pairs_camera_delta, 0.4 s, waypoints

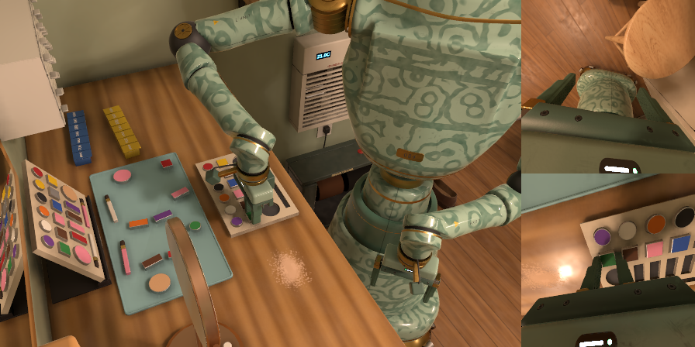R -18 90 1085, -1 71 70, -41 -65 65, 25. L 324 267 1109, -1 71 70, -93 -26 25, 110. Base. Camera 1651, 1 -71 -70

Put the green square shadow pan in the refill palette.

R: position x=+0 y=+2 z=+1 grip=-2 | L: position x=+0 y=+0 z=+0 | base forward=+0 left=+0 turn_left=+0.0
